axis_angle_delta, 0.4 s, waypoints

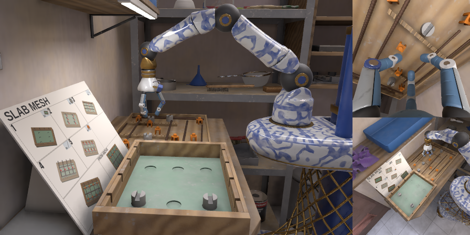R 619 -76 103, -1 1 -100, 99 12 0, 44, tips 0 -31 146, 26 16 147, -26 15 147. Base. Camera 448 1049 390, 5 -96 -26, -100 -5 1

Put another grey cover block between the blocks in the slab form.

position: 1.7 -15.0 -1.2; rotation: -0.34 -0.62 0.71 0.7; gripper: 4.4; thumb: 0.0 0.0 0.0; index: -0.1 -0.1 0.0; middle: 0.0 0.0 0.0
base: 0.0 0.0 0.0
